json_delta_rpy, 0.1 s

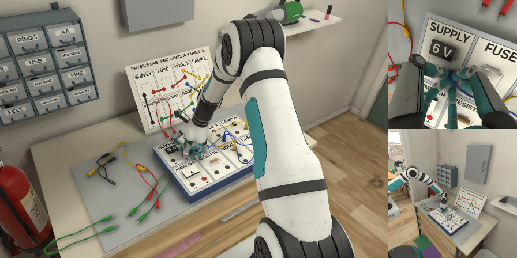R 640 -136 62, 15 25 -96, -51 -81 -29, 36, tips 0 -26 133, 10 -3 140, 15 21 133, -15 21 133, -12 -3 141. Base. Camera -35 255 811, 66 -41 -63, -52 -85 1

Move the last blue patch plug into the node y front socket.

{"arm": {"position": {"x": -0.2, "y": 0.0, "z": 9.4}}}
